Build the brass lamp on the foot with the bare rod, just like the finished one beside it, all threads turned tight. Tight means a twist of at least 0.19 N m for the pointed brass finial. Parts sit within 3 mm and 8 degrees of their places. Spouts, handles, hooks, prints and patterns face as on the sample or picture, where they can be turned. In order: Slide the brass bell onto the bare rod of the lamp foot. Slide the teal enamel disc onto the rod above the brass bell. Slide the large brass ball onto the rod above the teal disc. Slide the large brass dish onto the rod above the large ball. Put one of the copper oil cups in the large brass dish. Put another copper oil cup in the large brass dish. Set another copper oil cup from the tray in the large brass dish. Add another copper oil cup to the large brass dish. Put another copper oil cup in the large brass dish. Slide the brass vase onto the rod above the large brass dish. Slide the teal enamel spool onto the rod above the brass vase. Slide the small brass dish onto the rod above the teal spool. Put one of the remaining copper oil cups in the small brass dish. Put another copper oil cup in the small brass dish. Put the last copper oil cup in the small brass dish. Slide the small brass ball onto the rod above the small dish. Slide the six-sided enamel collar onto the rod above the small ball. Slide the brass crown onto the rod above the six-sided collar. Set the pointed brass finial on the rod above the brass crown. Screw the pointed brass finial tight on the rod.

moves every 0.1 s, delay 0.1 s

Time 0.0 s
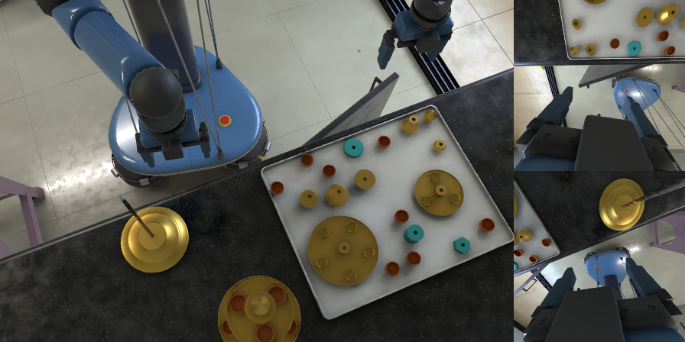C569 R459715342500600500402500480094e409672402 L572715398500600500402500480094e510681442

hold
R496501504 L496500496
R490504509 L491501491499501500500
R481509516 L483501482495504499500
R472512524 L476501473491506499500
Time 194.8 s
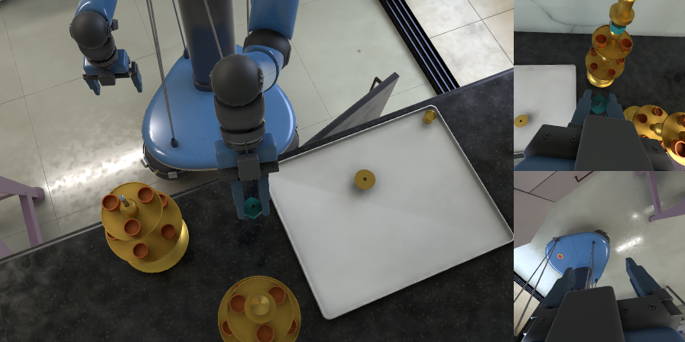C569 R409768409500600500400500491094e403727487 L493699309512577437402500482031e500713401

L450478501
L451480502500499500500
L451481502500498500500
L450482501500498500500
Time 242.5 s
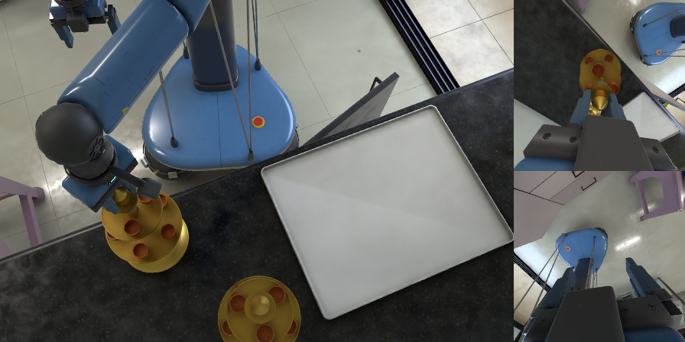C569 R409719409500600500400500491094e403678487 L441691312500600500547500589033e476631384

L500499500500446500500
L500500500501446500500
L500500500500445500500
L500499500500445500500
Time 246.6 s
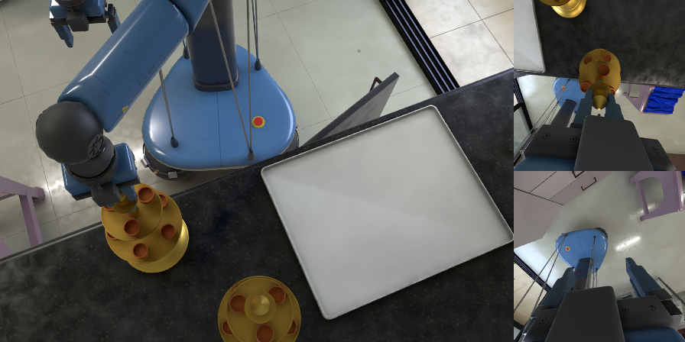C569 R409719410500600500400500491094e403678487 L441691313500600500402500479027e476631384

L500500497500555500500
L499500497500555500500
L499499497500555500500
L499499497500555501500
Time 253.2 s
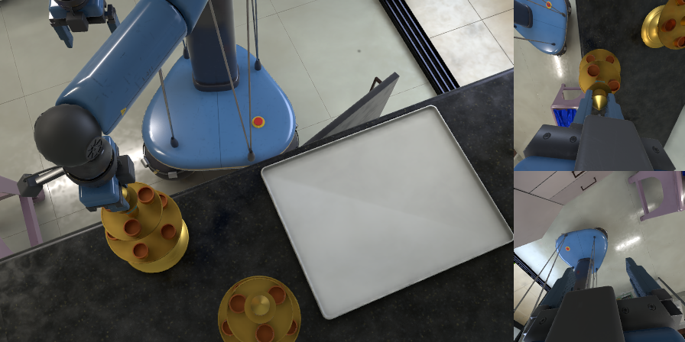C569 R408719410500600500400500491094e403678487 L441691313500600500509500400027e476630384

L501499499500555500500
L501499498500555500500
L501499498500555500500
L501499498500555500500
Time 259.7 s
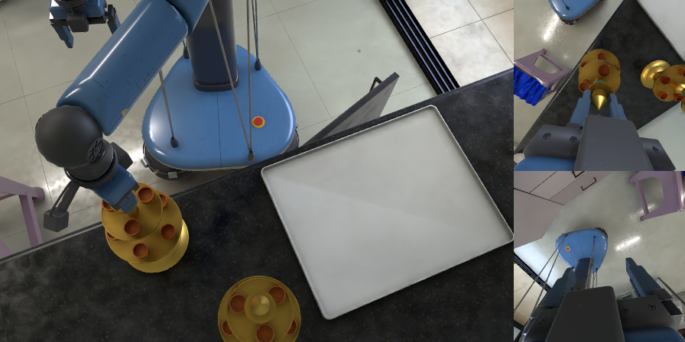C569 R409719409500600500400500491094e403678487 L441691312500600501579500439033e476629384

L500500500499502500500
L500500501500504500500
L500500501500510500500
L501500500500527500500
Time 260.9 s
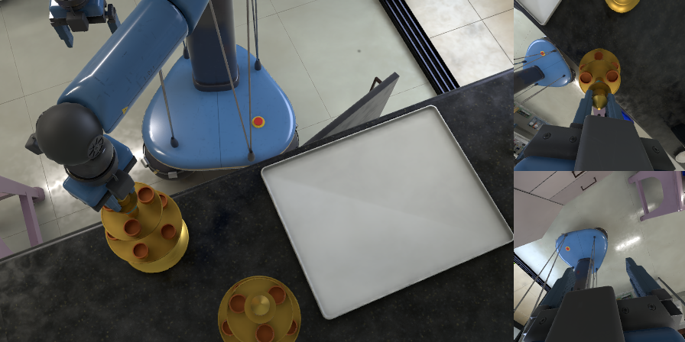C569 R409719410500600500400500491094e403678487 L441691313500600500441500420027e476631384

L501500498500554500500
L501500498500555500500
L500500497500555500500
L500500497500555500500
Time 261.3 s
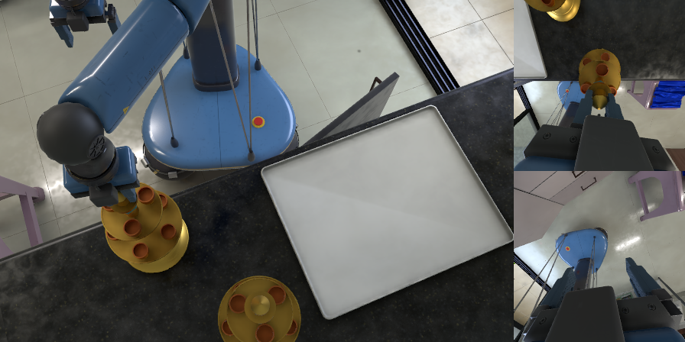C569 R409719410500600500400500491094e403678487 L441691313500600500401500489027e476631384

L500500497500555500500
L499500497500555500500
L499500497499555500500
L499500497499555501500
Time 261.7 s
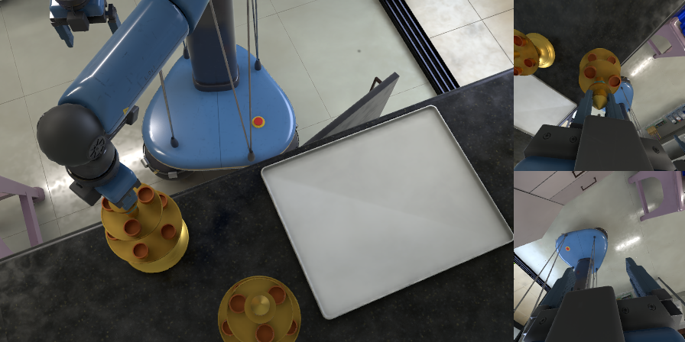C569 R409719410500600500400500491094e403678487 L441691313501600501425500566027e476630384

L498500498500555500500
L498500498500555500500
L498500498500555501500
L498500499500555501500
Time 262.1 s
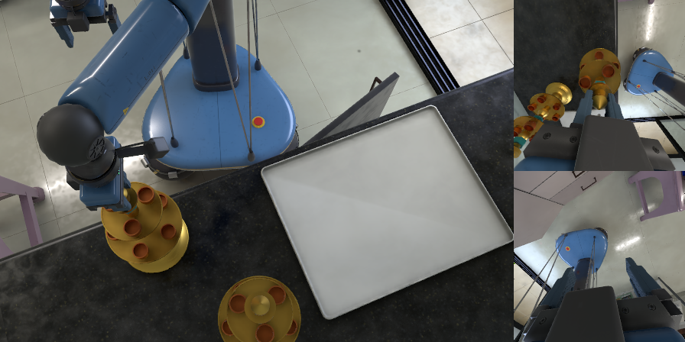C569 R409719410500600500400500491094e403678487 L442691313501600500498500600027e476630384

L498500499500555501500
L498500499500555500500
L498500500500555500500
L498500500500555500500
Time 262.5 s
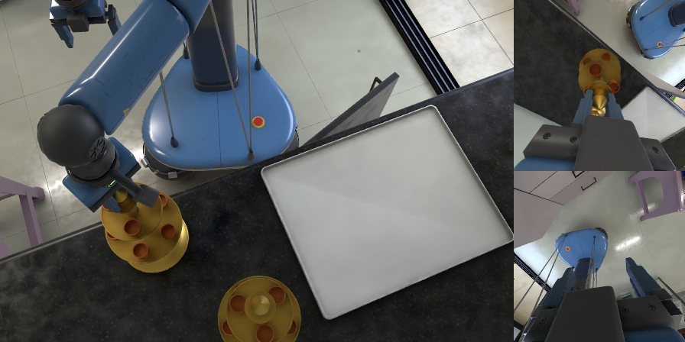C569 R409719410500600500400500491094e403678487 L441691312500600500573500569027e476631384

L498500500500555500500
L499500500500556500500
L499500501500552500500
L499500501500532500500
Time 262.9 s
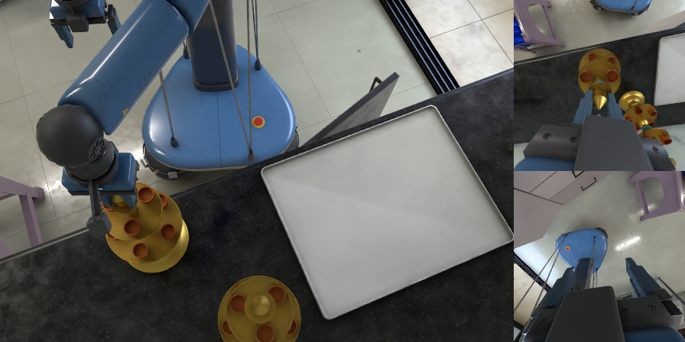C569 R409719409500600500400500491094e403678487 L441691312500600500600500493027e476630384

L500500501500512500500
hold
hold
L500500501500500500510
L500500501500498500506
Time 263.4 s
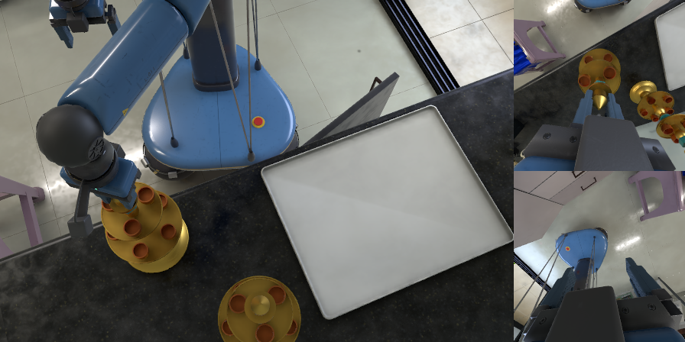C569 R409719409500600500400500491094e403678487 L441691312500600500597500475027e476631384

L500500501500496500500
L500500501500490500500
L500499500500473500500
L500499499500455500500
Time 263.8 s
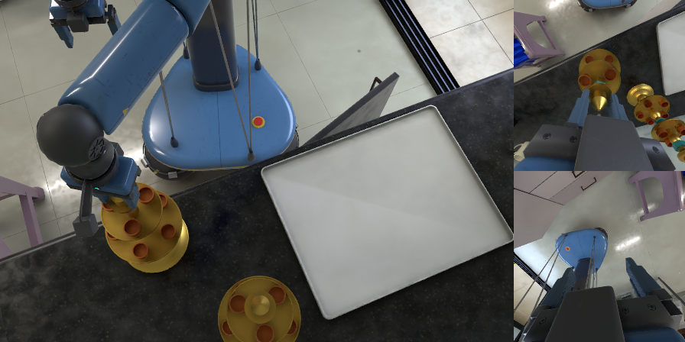C569 R409719410500600500400500491094e403678487 L441691312500600500599500487037e476631384

L500500499500447500500
L500500500500445500500
L500500500500445500500
L500500501500445500500
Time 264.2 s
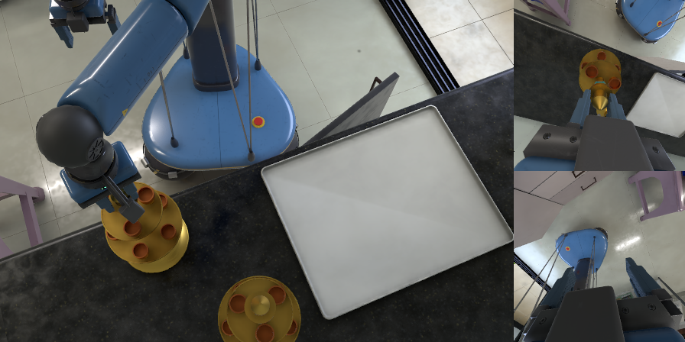C569 R409719409500600500400500491094e403678487 L441691312500600500578500562033e476630384

L500499501500445500500
L500499500500445500500
L500500500500445500500
L500500500500446500500
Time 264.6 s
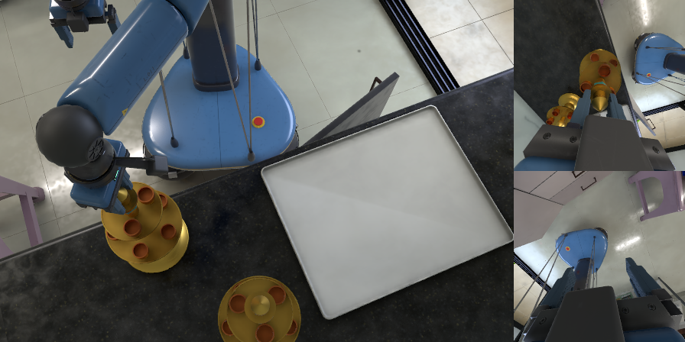C569 R409719409500600500400500491094e403678487 L441691312500600500507500600033e476630384

L500500500500446500500
L500499500500445500500
L500499501500445500500
L500499501500445500500
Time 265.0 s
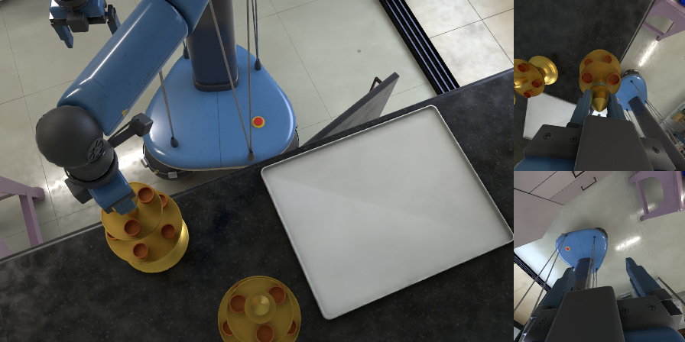C569 R409719409500600500400500491094e403678487 L441691312500600500431500573033e476630384

L500500500500445500500
L500500500500445500500
L501500500500445500500
L501500500500445500500
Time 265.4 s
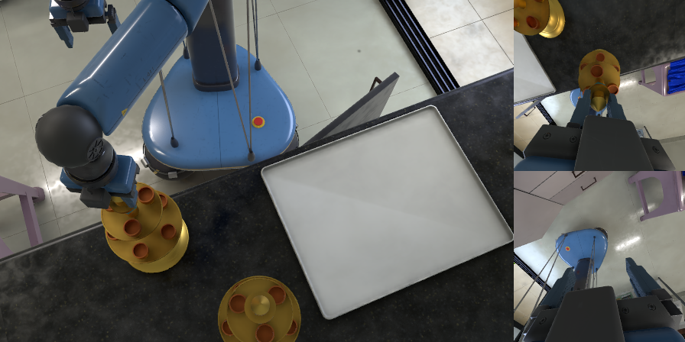C569 R409719409500600500400500491094e403678487 L441691312500600500400500498033e476630384

L500500500500445500500
L500499500500445500500
L500499500500445500500
L500499500500446500500
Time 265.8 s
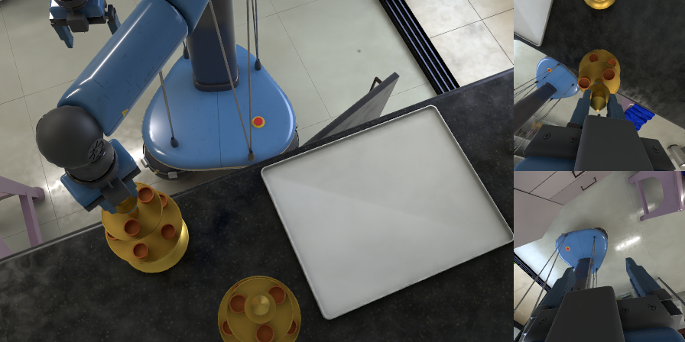C569 R409719409500600500400500491094e403678487 L441691312500600500434501425033e476630384

L500500501500446500500
L500500501499445500500
L500500500499445500500
L500500500500445500500
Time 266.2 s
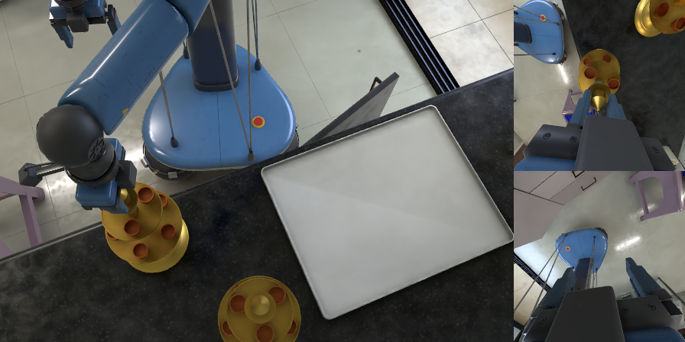C569 R409719409500600500400500491094e403678487 L441691312500600500510500401033e476631384

L500500500500445500500
L500500500500449500500
L500500500500468500500
hold
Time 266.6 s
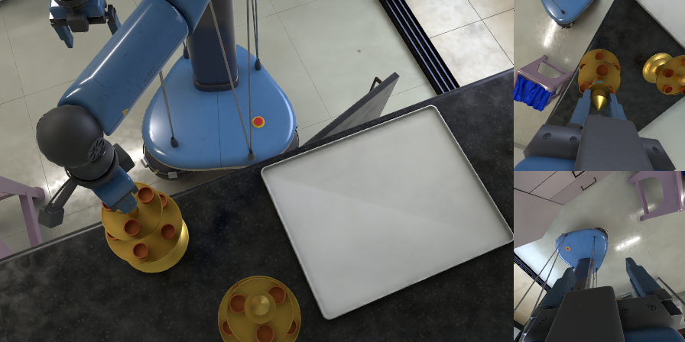C569 R409719409500600500400500491094e403678487 L441691312500600500576500435033e476630384

hold
hold
L500499500500501500487
L500499500500502500500
L500500501500504500500
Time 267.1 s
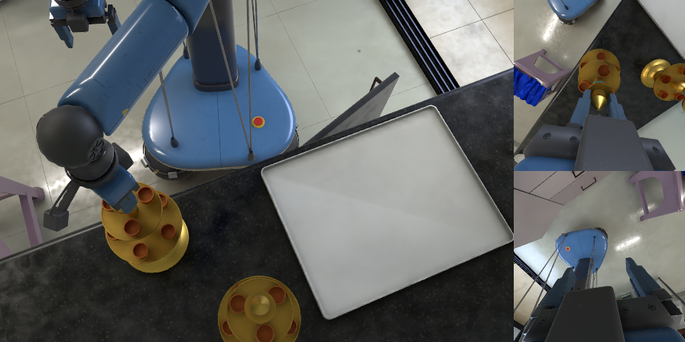C569 R409719409500600500400500491094e403678487 L441691312500600500579500438033e476630384

L500500501500510500500
L501500500500527500500
L501500500500543500500
L501500500500539500500
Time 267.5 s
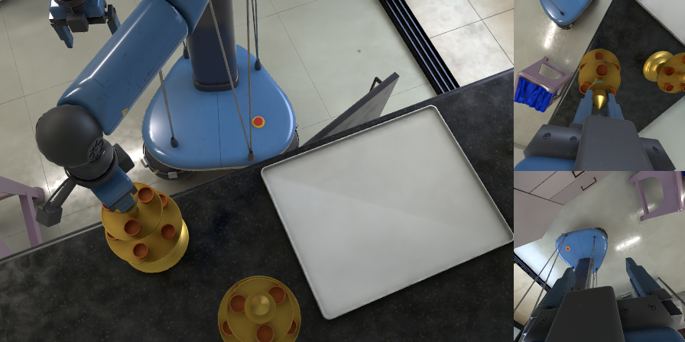C569 R408719409500600500400500491094e403678487 L441691312500600500565500424026e476630384

L501500500500527500500
L501500500500499500500
hold
hold
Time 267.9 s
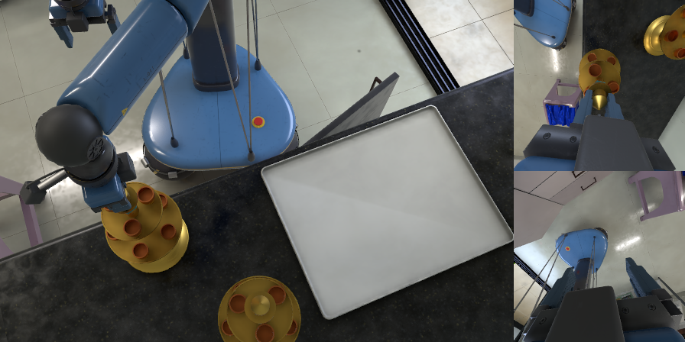C569 R408719410500600500400500491094e403678487 L441691312500600500535500406027e476631384

hold
hold
L501500500500510500500
L501500500500520500500
L501500500500516500500
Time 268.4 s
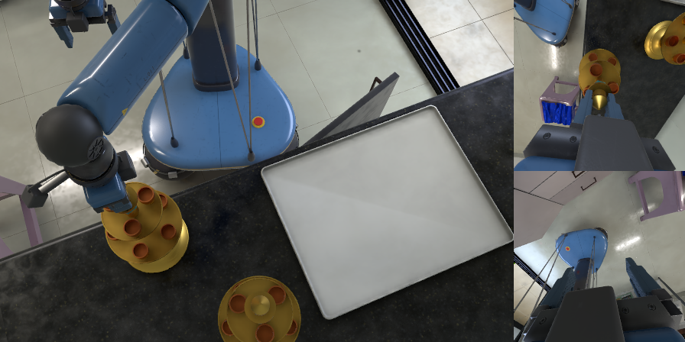C569 R408719410500600500400500491094e403678487 L441691312500600500534500406027e476631384

L501500499500507500500
hold
L501500499500502500500
hold
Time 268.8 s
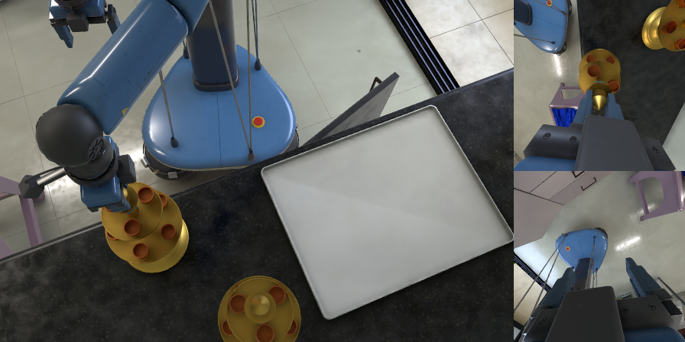C569 R409719410500600500400500491094e403678487 L441691312500600500521500402027e476630384

L501500499500501500534
hold
hold
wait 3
L500500500500501500500
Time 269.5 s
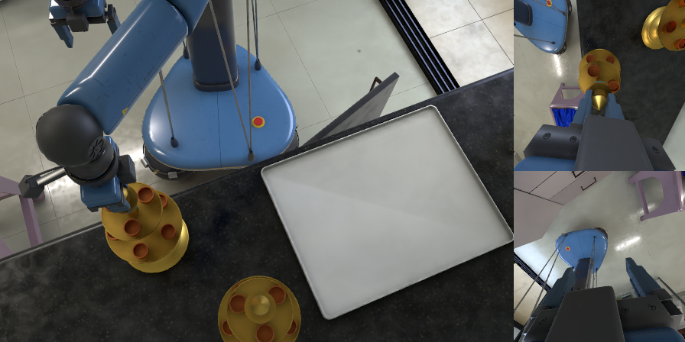C569 R409719410500600500400500491094e403678487 L441691312500600500521500402035e476630384

hold
L499498501
L500491501
L500483500
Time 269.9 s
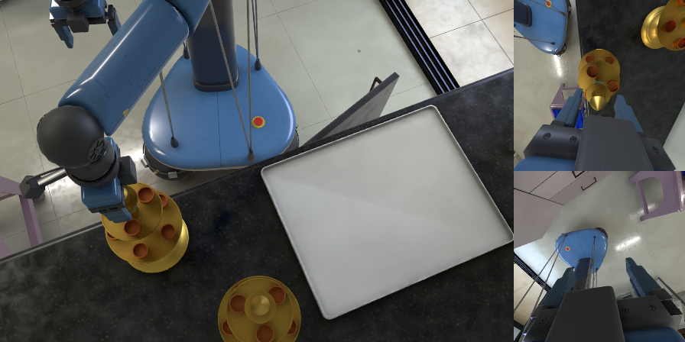C569 R409719409500600500400500491094e403678487 L441691312500600500520500402061e476630384

L504479501496500502500
L507477502493500504500
L512480506491500505500
L517483508489500506500
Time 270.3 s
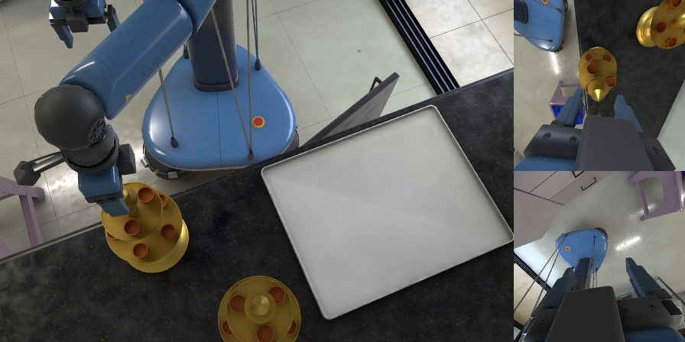C569 R408719409500600500400500491094e403678487 L442683313497600495520495402061e478638387

L521488511487500506500
L525493516486500507500
L529499521485500507500
L529503523486500507500
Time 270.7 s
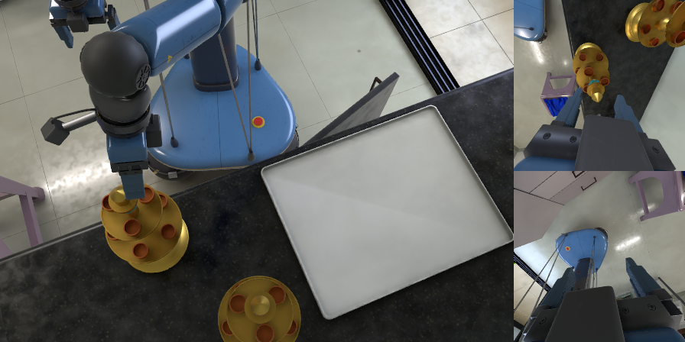C569 R409719409500600500400500491094e403678487 L451677318488596475521478405061e486656398

L525505523488500506500
L518505518492500503500
L510504512496500501500
L504503506
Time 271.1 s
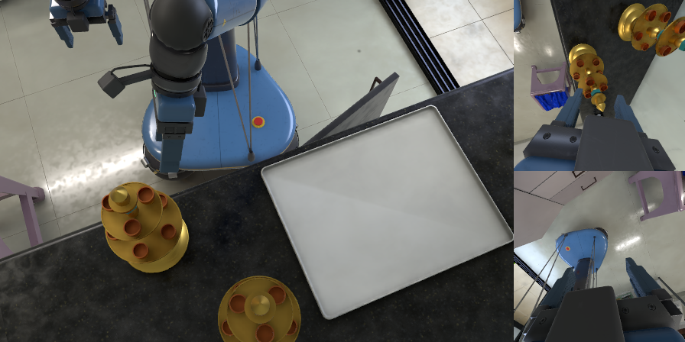C569 R409719410500600500400500491094e403678487 L461678327480589459524463410061e496672413

L501502502
hold
hold
hold
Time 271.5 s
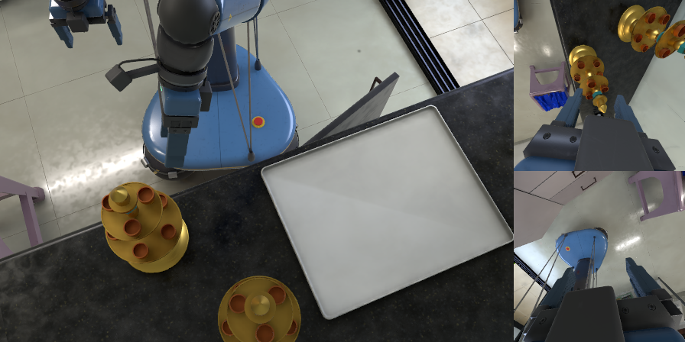C569 R408719409500600500400500491094e403678487 L462679329480588458524462410061e497673415

hold
hold
L500500500
hold
hold
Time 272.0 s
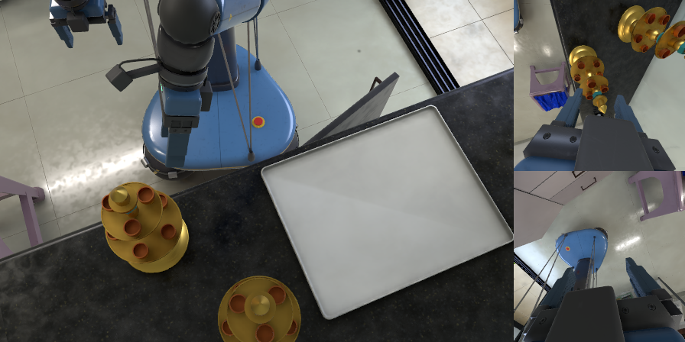C569 R409719410500600500400500491094e403678487 L462679329480588458524462410061e497673415

hold
hold
hold
L500500500
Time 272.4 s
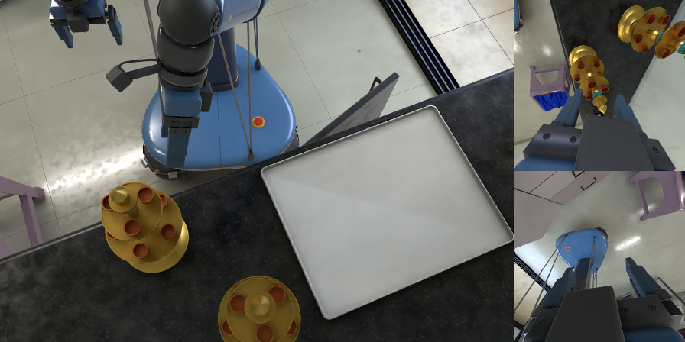C569 R409719409500600500400500491094e403678487 L462679329480588458524462410061e497673415

hold
hold
hold
hold
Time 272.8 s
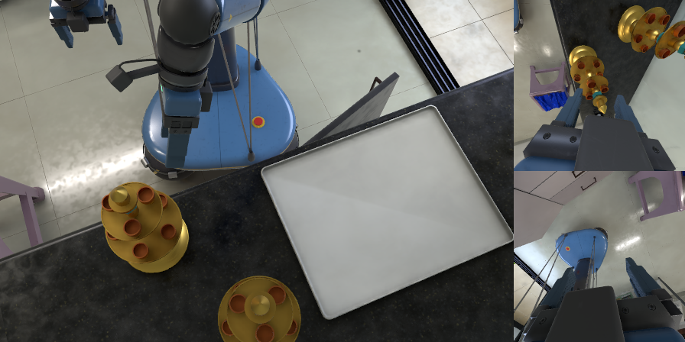C569 R409719409500600500400500491094e403678487 L462679329480588458524462410061e497673415

done
